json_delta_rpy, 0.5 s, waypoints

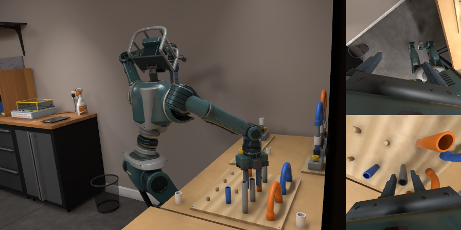R 123 -584 72, -1 -1 -100, 96 -28 -1, 38. L 302 269 412, 0 -1 -100, -27 -96 1, 110. Base. Camera -625 -1344 585, 48 85 -21, 86 -50 -8

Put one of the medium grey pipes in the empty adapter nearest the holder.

{"right": {"position": {"x": -0.3, "y": -0.2, "z": -0.3}, "grip": 0.00}, "left": {"position": {"x": 0.0, "y": 0.0, "z": 0.1}}, "base": {"forward": 0.1, "left": 0.1, "turn_left": 0.0}}
